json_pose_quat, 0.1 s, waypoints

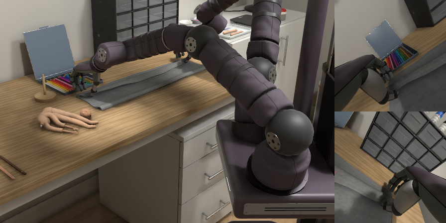R 272 -762 779, 19 -19 -96, 68 -69 26, 31, tips 15 19 140, 21 65 140, 4 65 140, -12 62 136, -27 64 121. L 643 -392 780, 18 -18 -97, -68 68 -26, 31, tips 15 -19 140, 21 -65 141, 4 -65 140, -12 -63 136, -27 -68 121. Camera 395 1195 1469, -3 -90 -44, -100 2 2
{"right": {"position": [0.272, -0.762, 0.779], "rotation": [0.123, 0.917, 0.377, 0.052], "gripper": 0.031, "thumb": [0.015, 0.019, 0.140], "index": [0.021, 0.065, 0.140], "middle": [0.004, 0.065, 0.140], "ring": [-0.012, 0.062, 0.136], "little": [-0.027, 0.064, 0.121]}, "left": {"position": [0.643, -0.392, 0.780], "rotation": [0.050, -0.379, 0.916, -0.121], "gripper": 0.031, "thumb": [0.015, -0.019, 0.140], "index": [0.021, -0.065, 0.141], "middle": [0.004, -0.065, 0.140], "ring": [-0.012, -0.063, 0.136], "little": [-0.027, -0.068, 0.121]}}

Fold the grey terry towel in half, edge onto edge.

{"right": {"position": [0.288, -0.778, 0.782], "rotation": [0.120, 0.915, 0.381, 0.052], "gripper": 0.032, "thumb": [0.015, 0.018, 0.140], "index": [0.021, 0.066, 0.140], "middle": [0.004, 0.066, 0.140], "ring": [-0.012, 0.066, 0.136], "little": [-0.027, 0.069, 0.121]}, "left": {"position": [0.659, -0.407, 0.782], "rotation": [0.050, -0.380, 0.916, -0.122], "gripper": 0.032, "thumb": [0.015, -0.018, 0.140], "index": [0.021, -0.066, 0.141], "middle": [0.004, -0.066, 0.140], "ring": [-0.012, -0.066, 0.136], "little": [-0.027, -0.069, 0.121]}}
